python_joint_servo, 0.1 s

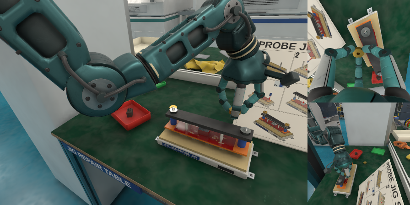R joints 39 19 96 -13 -77 -161, 427 -308 135, 0 0 -100, -52 85 0, 23, tips 0 -20 152, 17 10 152, -18 10 151. Torso joints 765. Base. Camera 9 -303 408, 73 42 -53, 46 -89 -8
arm.servo_j([0.674, 0.329, 1.673, -0.226, -1.336, -2.817])
arm.gripper.move(0.023)
arm.move_thumb(0.000, -0.020, 0.152)
arm.move_index(0.017, 0.010, 0.152)
arm.move_middle(-0.018, 0.010, 0.151)
torso.move(0.765)
base.move(0.000, 0.000, 0.000)

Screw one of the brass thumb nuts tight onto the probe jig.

arm.servo_j([0.767, 0.308, 1.705, -0.172, -1.331, -2.897])
arm.gripper.move(0.008)
arm.move_thumb(0.000, -0.009, 0.147)
arm.move_index(0.004, 0.001, 0.145)
arm.move_middle(-0.004, 0.002, 0.145)
